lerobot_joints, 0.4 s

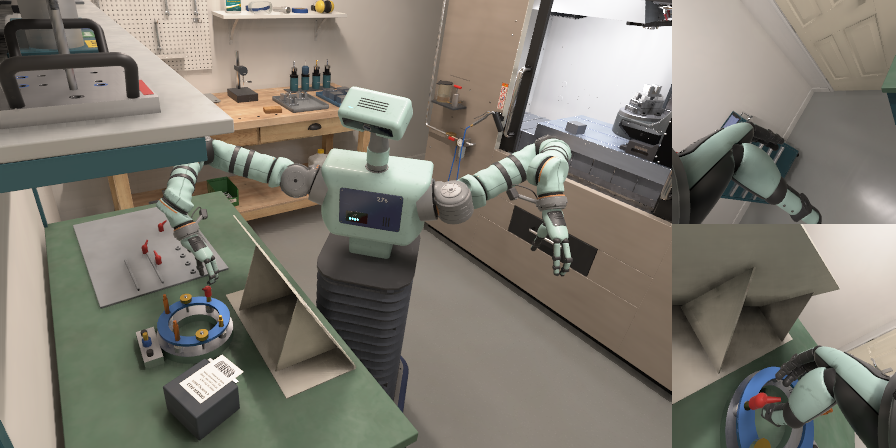R joints 35 105 -31 107 149 -63 -35, 429 -373 143, 0 0 -100, 52 86 0, 34, tips 13 16 105, 20 62 105, 5 63 105. L joints 77 140 -51 128 127 -80 67, 329 449 304, 0 0 -100, -91 -42 0, 81, tips 13 10 103, 18 -89 104, 3 -90 105. Torso joints 227. Base. Camera 1303 157 882, -85 -18 -50, -24 97 5
{"right_j1.pos": 34.9, "right_j2.pos": 105.4, "right_j3.pos": -31.3, "right_j4.pos": 107.4, "right_j5.pos": 149.1, "right_j6.pos": -63.2, "right_j7.pos": -34.5, "right_grip.pos": 42, "right_thumb_x.pos": 12.8, "right_thumb_y.pos": 16.4, "right_thumb_z.pos": 104.5, "right_index_x.pos": 20.4, "right_index_y.pos": 62.0, "right_index_z.pos": 105.2, "right_middle_x.pos": 5.3, "right_middle_y.pos": 63.2, "right_middle_z.pos": 105.4, "left_j1.pos": 77.2, "left_j2.pos": 140.3, "left_j3.pos": -50.5, "left_j4.pos": 128.4, "left_j5.pos": 126.6, "left_j6.pos": -79.9, "left_j7.pos": 67.3, "left_grip.pos": 100, "left_thumb_x.pos": 12.7, "left_thumb_y.pos": 10.3, "left_thumb_z.pos": 103.3, "left_index_x.pos": 17.8, "left_index_y.pos": -89.0, "left_index_z.pos": 104.3, "left_middle_x.pos": 3.4, "left_middle_y.pos": -89.5, "left_middle_z.pos": 105.2, "t1.pos": 227.0, "forward.pos": 0.0, "left.pos": 0.0, "turn_left.pos": 0.0}

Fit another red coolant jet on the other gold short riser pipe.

{"right_j1.pos": 60.9, "right_j2.pos": 107.6, "right_j3.pos": -59.7, "right_j4.pos": 108.7, "right_j5.pos": 150.7, "right_j6.pos": -60.7, "right_j7.pos": -37.7, "right_grip.pos": 42, "right_thumb_x.pos": 12.9, "right_thumb_y.pos": 16.2, "right_thumb_z.pos": 104.5, "right_index_x.pos": 20.3, "right_index_y.pos": 62.0, "right_index_z.pos": 105.2, "right_middle_x.pos": 5.2, "right_middle_y.pos": 63.1, "right_middle_z.pos": 105.4, "left_j1.pos": 77.2, "left_j2.pos": 140.3, "left_j3.pos": -50.5, "left_j4.pos": 128.3, "left_j5.pos": 126.7, "left_j6.pos": -79.9, "left_j7.pos": 67.2, "left_grip.pos": 100, "left_thumb_x.pos": 12.7, "left_thumb_y.pos": 10.3, "left_thumb_z.pos": 103.3, "left_index_x.pos": 17.8, "left_index_y.pos": -89.0, "left_index_z.pos": 104.3, "left_middle_x.pos": 3.4, "left_middle_y.pos": -89.5, "left_middle_z.pos": 105.2, "t1.pos": 226.6, "forward.pos": 0.0, "left.pos": 0.0, "turn_left.pos": 0.0}
